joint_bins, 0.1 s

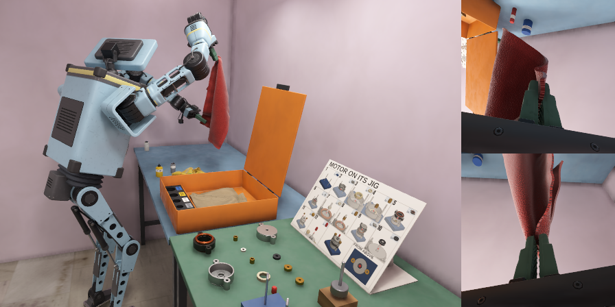R joints 147 30 -74 72 83 -108 46, 550 -227 646, 58 -6 -81, 10 99 0, 5. L joints 132 7 -132 83 62 12 53, 586 -120 288, 31 -85 -43, 94 33 1, 3. Torso joints 461. Base. Camera -682 -1512 642, 70 65 -28, 69 -72 5

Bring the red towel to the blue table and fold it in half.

131 122 122 120 130 125 135 0 136 128 119 128 109 136 151 0 128 128 128 128
